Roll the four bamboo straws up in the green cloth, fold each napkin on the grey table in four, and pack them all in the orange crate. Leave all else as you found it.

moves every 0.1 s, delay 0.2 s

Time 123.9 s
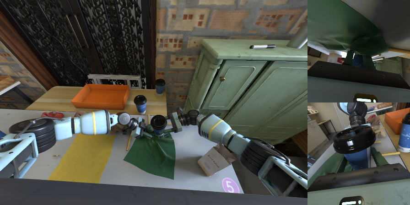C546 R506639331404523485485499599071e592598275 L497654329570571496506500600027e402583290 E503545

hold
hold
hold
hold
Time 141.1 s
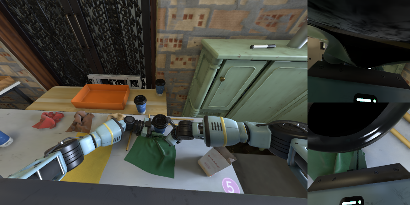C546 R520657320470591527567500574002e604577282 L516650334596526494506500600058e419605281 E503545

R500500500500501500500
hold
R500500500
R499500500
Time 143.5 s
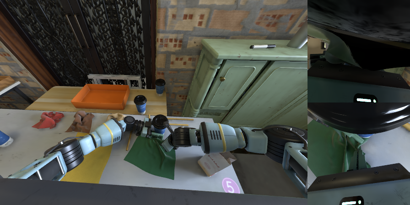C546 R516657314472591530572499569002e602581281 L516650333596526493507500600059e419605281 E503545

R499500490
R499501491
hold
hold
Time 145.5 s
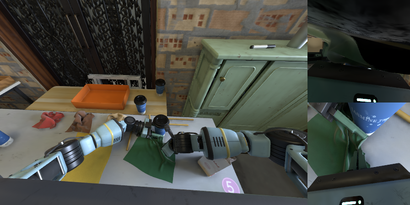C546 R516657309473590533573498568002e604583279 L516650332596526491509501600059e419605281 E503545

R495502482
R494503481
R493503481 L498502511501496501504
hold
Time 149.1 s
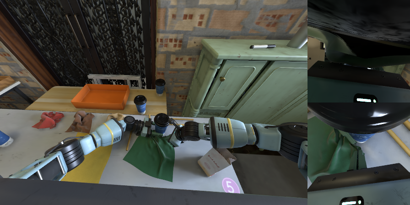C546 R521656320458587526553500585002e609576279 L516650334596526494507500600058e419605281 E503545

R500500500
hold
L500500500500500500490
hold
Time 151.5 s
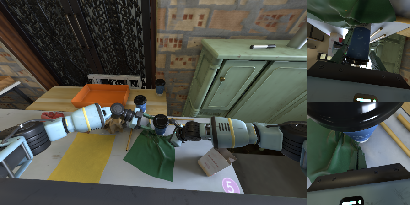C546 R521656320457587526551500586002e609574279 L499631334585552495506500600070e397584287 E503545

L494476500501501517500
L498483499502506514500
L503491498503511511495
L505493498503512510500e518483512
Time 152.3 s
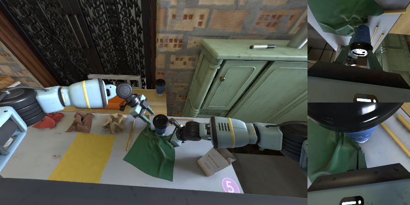C546 R521656320457587526551500586002e609574279 L499617333556582487526497597055e403557299 E503545

L504493499503513510500
L504492498503512510500
L504492498504512510494
L504492499504512510500
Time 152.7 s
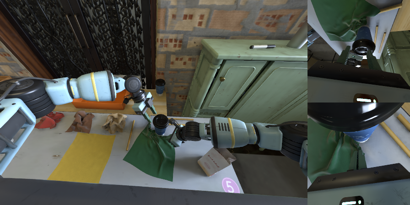C546 R521656320457587526551500586002e609574279 L500614333541590483544498590050e412552303 E503545

L503494500503511509500
L502497500
L500499500
L499500500500500501500
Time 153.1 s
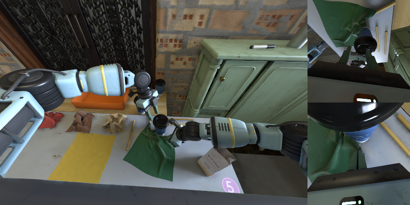C546 R521656320457587526551500586002e609574279 L502611332526595482558500581044e420547305 E503545

hold
hold
hold
hold
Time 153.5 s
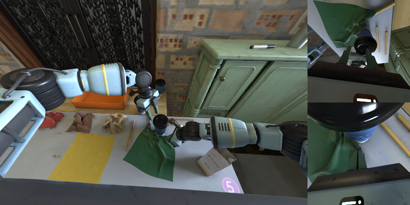C546 R521656320457587526551500586002e609574279 L502611332524595482558500581044e422546305 E503545

L500501499
hold
hold
hold
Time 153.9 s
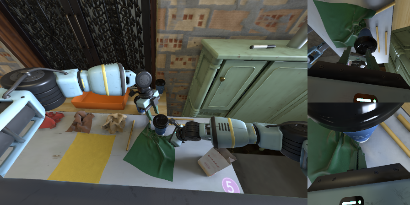C546 R521656320457587526551500586002e609574279 L502611332524595482558500581044e422547305 E503545

R498499500501505501500 L504502500501507500500
R497499501502509503500 L508504499502513501500e514499503
R497499501503511503500 L510505498503515502500
R497498500504512503500 L510505499503515502500
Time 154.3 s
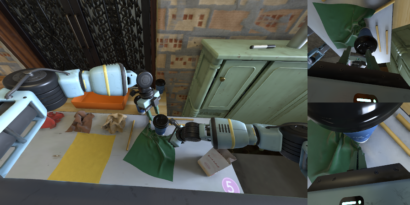C546 R521656320457586529555500583002e609575279 L503612332523595481564500577044e423547305 E503545

R496497501504512503500 L509505499502516502500
R496498500504511503500 L509505499502515502500
R497498500504511503500 L510505499503515502500
R497498500504512504500 L510505499503516502500
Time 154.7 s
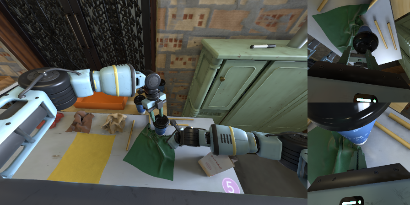C546 R519654320459582540569499572002e610582275 L507614331516597480580499560044e430547306 E503545

R497498501503512504500 L509505499503515502500
R496498501503511503500 L509505499503515501500
R496498500504511503500 L509505500502515501500
R496498500504512503500 L509505500502514502500
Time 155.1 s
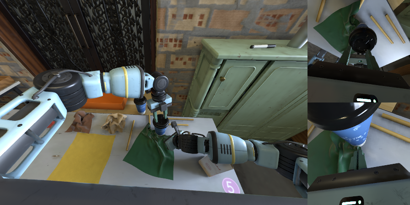C546 R518653321463578551580500559002e609589271 L511616330509598482591499541044e437548306 E503545

R497497500505512503500 L506504500502509501500e512498499
R497496501506511502500 L502504499
R497496501506511502500 L499504500500500500500
R497497501506512502500 L499505499
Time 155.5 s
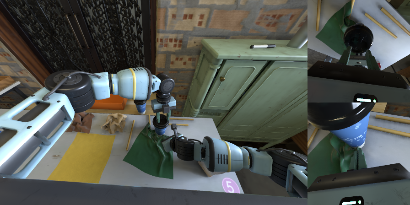C546 R516653321469574560589500546002e606596268 L514618330504598483597500525044e444549306 E503545

R497496501506512502500 L500503500
R498495500506511502500 L501503500
R499497500504507502500
hold
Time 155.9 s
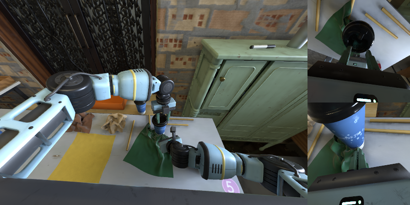C546 R515651322479567572596500528002e602603265 L514620330504598483597500525044e444550306 E503545

R500499500501500500500
L499502500
hold
L499504500
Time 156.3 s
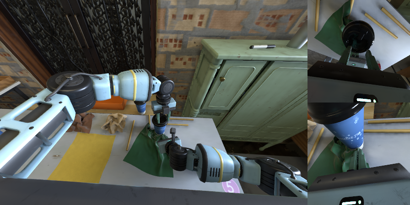C546 R515650322481565574597500525002e600605264 L514620330504598483597500525044e444550306 E503545

L499506500
hold
L499506501
L499506501
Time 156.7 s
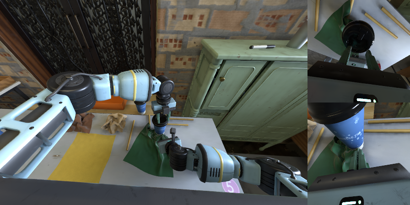C546 R515650322481565574597500525002e600605264 L514620331505598483597500525044e444550307 E503545

hold
Re500496505
R499499501e500488514
Re500479522
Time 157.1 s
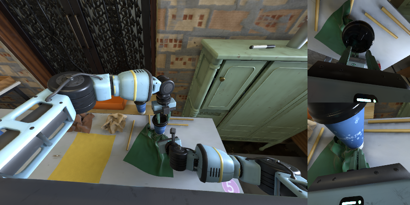C546 R515651322481565574597500525002e600605264 L514620331504598483597500525044e444550307 E503545

Re499475525
R500498501e497473525
R500498501e494473525
Re492472524
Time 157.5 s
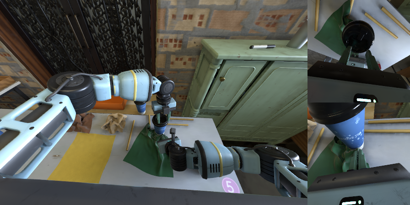C546 R515651321481564574597500525002e600597272 L515620330504598483597500525044e444550306 E503545

R500499501e490472523
Re487471522
R499499501e485471521
R499498501501500500500e482470520
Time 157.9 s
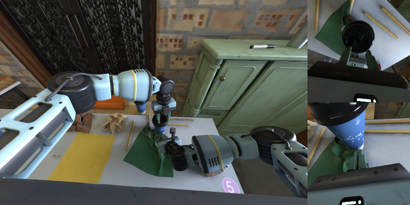C546 R515650321481565574597500525002e597585282 L514620330504598483597500525044e444550306 E503545

Re480470518
Re478470517
Re478474514
R500500500
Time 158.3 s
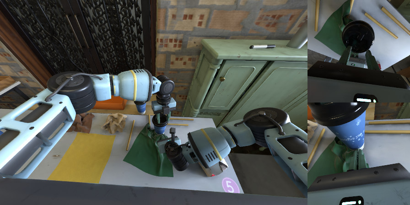C546 R515650322481564574597500525002e589573291 L514620330504598483597500525044e444550306 E503545

hold
hold
hold
hold
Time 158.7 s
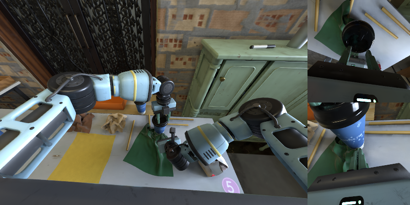C546 R515650322481564574597500525002e584566294 L514620330504598483597500525044e444551306 E503545

hold
hold
L496500501
L493496502
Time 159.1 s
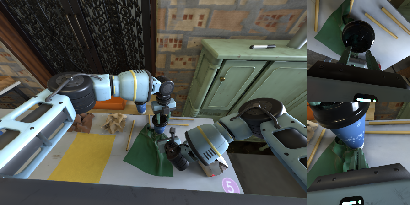C546 R515650322481565574597500525002e584566294 L514620330504598483597500525044e444551306 E503545

L491496502
L491498502
L494501501
L498503500
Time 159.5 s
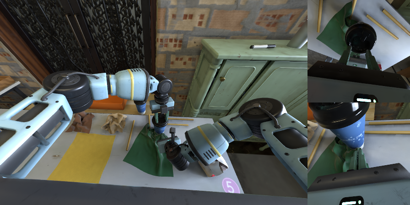C546 R515650321481565574597500525002e584566294 L512619331504598483597500525044e442550306 E503545

L500505500
L500504501
L500502500
hold
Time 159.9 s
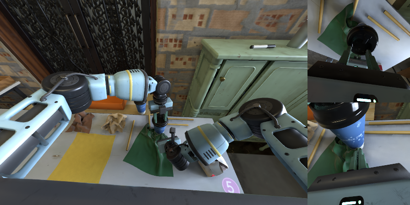C546 R515650321481565574597500525002e584566294 L511620331504598483597500525044e441550306 E503545

L500502500
hold
hold
L500504500
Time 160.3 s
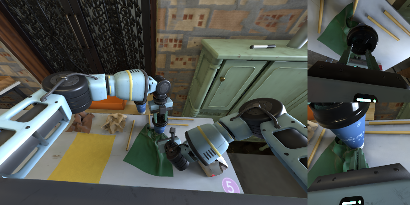C546 R515650321481565574597500525002e584566294 L511620331504598483597500525044e441550307 E503545

L500506500
L500508500
L500509500
hold
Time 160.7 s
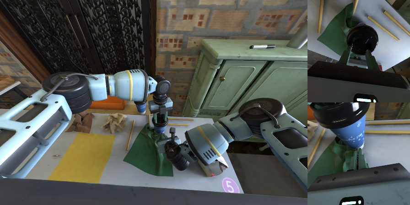C546 R515650322481564574597500525002e584566294 L511620331504599483597500525044e441551307 E503545

hold
R500496501
R500492500e505498499
R500490500e507500498
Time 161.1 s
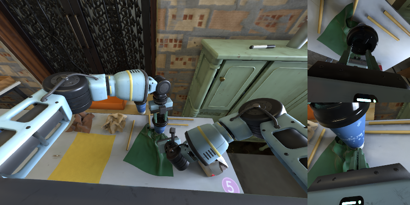C546 R515650322481565574597500525002e584566294 L511620332504599484597500525044e441551307 E503545

R499491500e507501498
R499494500
hold
hold
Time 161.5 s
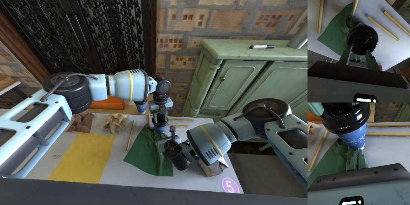C546 R514646321481565574597500525002e586566294 L511620332504599484597500525044e441551307 E503545

hold
R501496501e504501498
R501493500e507502497
R501492499e508503497
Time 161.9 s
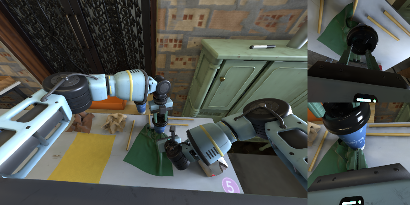C546 R514646321481565574597500525002e586566294 L511620332504599483597500525044e441551307 E503545

R500492499e507503498
hold
hold
hold
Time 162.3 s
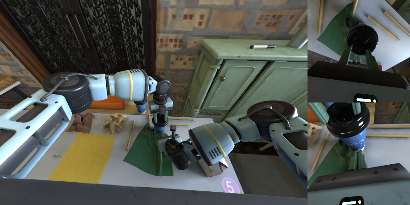C546 R514643321481565574597500525002e589567292 L511620331504599483597500525044e441551307 E503545

hold
L500511500
L500512500
hold
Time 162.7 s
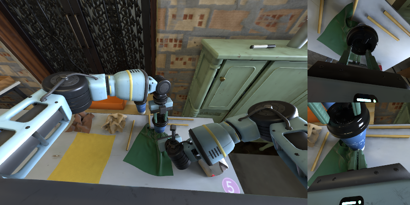C546 R514643321481565574597500525002e590567292 L511620331504599483597500525044e441551307 E503545

hold
R502499501499496500500
R504499502497491499500e517493495
R505500502496488499500e523494492
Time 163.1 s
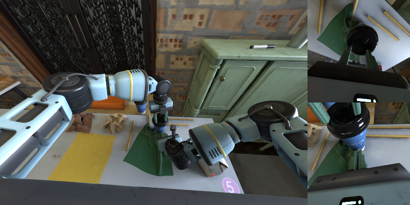C546 R514643321481565573597500526002e590567292 L511620331504599483597500525044e441551307 E503545

R505501502496489499500e519493493
R504500502498493500500e511493497
Re504496499
hold
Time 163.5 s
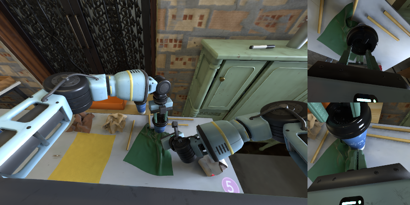C546 R516644322471569566592500540002e597565290 L511621332504599484597500525044e441551307 E503545

hold
hold
R502500502500495500500
R504500503500490500500e515497494
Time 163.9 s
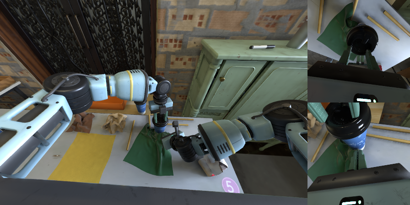C546 R516644322470570565591500541002e598563290 L511621332504599484597500525044e441551307 E503545

R506499504500489500500e520500490
R506499504500490500500e517498491
R504499503500493500500
hold
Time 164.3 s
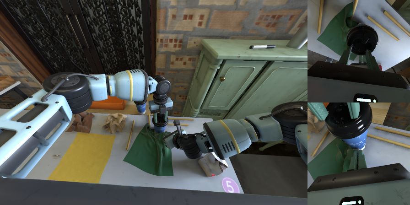C546 R518644322462570561585500553002e602563288 L511620332504599484597500525044e441551307 E503545

hold
hold
R503499503501496500500
R504499504501491500500
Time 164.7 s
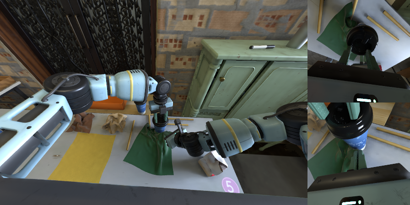C546 R518644323459570559582500557002e604562287 L511621332505599484597500525044e441551307 E503545

R505499504500488500500 L499512499
R506499504500489500500
R505499504500494500500
hold
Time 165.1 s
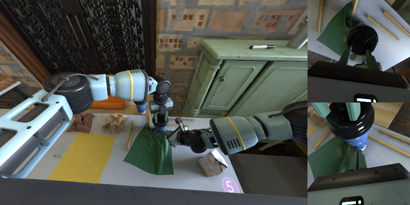C546 R519644324453570554575500566002e606560286 L511621332505599484597500525044e441551307 E503545

hold
hold
R504499504501495500500
R505499505501491500500
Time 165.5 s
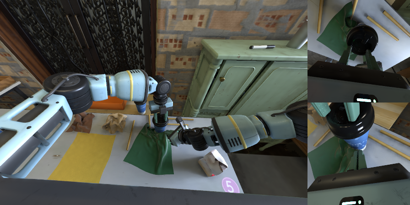C546 R519644324450570551571500570002e607558286 L511621332505599484597500525044e441551307 E503545

R506498506500489500500
R506498506500490500500
R506498505500494500500
R505499503501498500500
